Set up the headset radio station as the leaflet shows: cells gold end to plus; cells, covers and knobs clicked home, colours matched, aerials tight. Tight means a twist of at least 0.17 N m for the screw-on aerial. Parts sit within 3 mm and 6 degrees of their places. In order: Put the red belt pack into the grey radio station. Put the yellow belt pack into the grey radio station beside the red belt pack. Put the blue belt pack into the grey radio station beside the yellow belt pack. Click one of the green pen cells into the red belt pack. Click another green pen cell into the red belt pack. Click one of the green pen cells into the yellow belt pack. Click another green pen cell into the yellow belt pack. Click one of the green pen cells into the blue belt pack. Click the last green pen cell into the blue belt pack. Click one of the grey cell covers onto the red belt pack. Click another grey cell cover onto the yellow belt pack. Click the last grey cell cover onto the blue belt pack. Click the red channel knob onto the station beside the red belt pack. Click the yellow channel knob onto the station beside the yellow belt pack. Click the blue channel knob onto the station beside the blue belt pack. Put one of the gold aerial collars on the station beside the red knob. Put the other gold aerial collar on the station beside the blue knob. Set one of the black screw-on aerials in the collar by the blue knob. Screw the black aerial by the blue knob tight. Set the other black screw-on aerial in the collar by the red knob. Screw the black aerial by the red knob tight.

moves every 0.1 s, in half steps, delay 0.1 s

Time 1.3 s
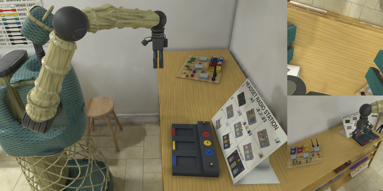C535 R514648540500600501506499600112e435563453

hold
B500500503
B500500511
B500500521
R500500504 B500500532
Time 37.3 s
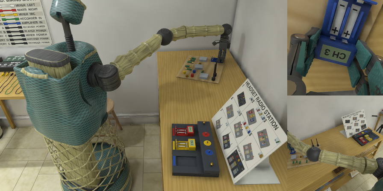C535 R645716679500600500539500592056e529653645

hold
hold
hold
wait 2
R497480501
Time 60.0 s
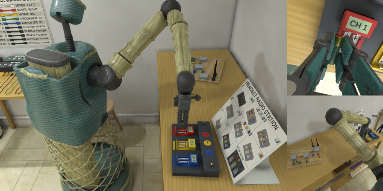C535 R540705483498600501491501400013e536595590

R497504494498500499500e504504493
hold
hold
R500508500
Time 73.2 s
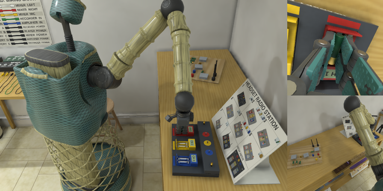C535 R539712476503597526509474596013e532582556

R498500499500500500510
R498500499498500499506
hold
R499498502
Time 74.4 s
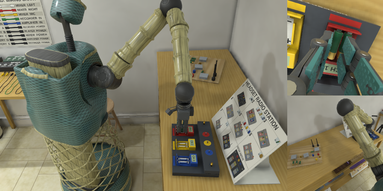C535 R539708476500600503509497600020e532585576

R499498502
hold
R500500500500500500481
hold
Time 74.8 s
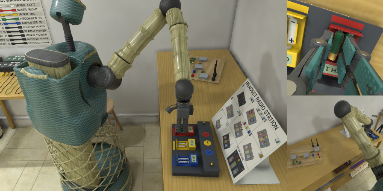C535 R539708476500600500509500600016e532586578

hold
hold
R497502501
R499508502
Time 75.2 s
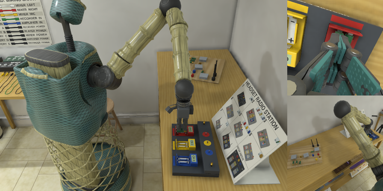C535 R539708477500600500509500600000e532586578

R500516500
R500516500e509506492
R500514500e508506493
Re505504496
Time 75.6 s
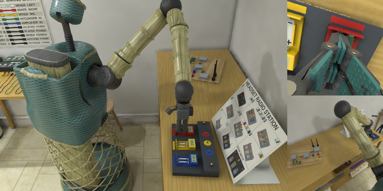C535 R539711477500600500509500600000e533587577

hold
hold
R499486502
R501468510
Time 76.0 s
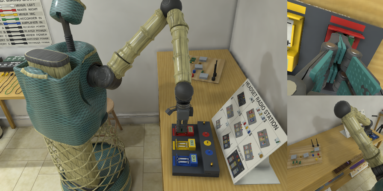C535 R539710477500600500509500600000e532586578

R508454539e475494559
R515450573500502500520e465498593
R523462601e457506611
R527480617500504500500e452514620
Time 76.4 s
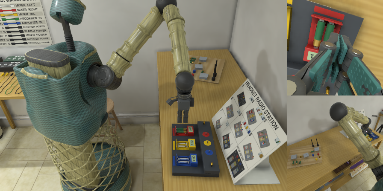C535 R542701491500600499510501599019e525586596

R527494622502506501500e450522619
R528500624502506501500e447524612
R528502624503506499500e442528609
R528502624503506499500e438532603
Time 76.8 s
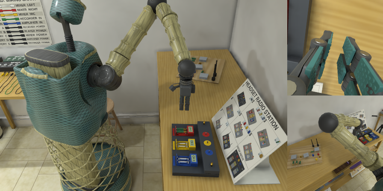C535 R548701517500600499515501599020e513592621

R529502625503506499500e434534598
R529502625501506498500e428534593
R528502624500506500500e428536585
R528502624502506501500e430538577
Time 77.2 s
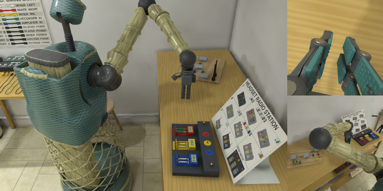C535 R554701544500600499519501598020e497600642

R529502623503506499500e431538569
R530502624503506499500e430540561
R530502624503506499500e434538554
R529502625503508499500e435536548
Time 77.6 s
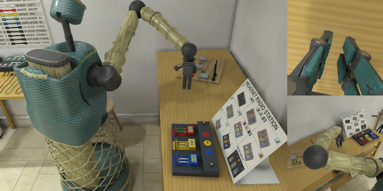C535 R560702571500600499523501597020e482610657

R529502625503508499500e440536544
R529502625503506499500e446536538
R529502625503506499500e449532533
R530502624501506498500e456532528
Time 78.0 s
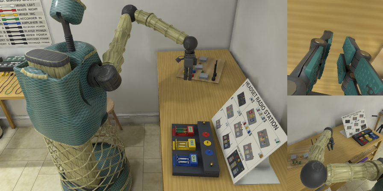C535 R566703598500600499529501596020e470618665

R532500625501506498500e463532525
R532502625503506499500e470530520
R530502624503506499500e477528517
R529502625503506499500e482518511
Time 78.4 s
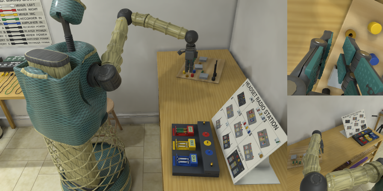C535 R572703624500600499533501594020e462625670

R528500627503506499500e489486496
R530502624501508498500e501452478
R531500622501506498500e516428463
R532502625503506499500e530424455
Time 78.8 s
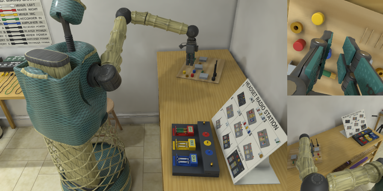C535 R578704651499600499538502593020e462618667

R529508623e541432452
R527514613e550448457
R522520586504502498500e541480477
R515526555e524506498
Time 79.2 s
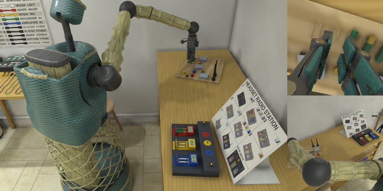C535 R583708674499600499540501592020e471609660

R507520527
hold
hold
hold
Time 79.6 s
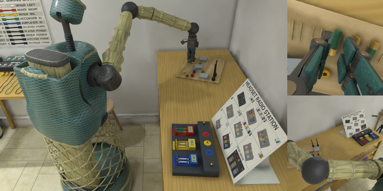C535 R584710678500600500540500592020e472610660

R499520502
R499538502500498500500
R498536499
R498520499
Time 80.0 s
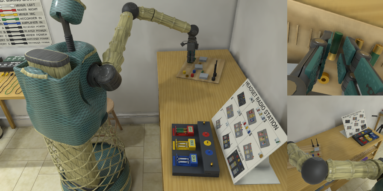C535 R584716678500600500539500592020e474612661

R498506499
hold
hold
R499500502500500500488
hold
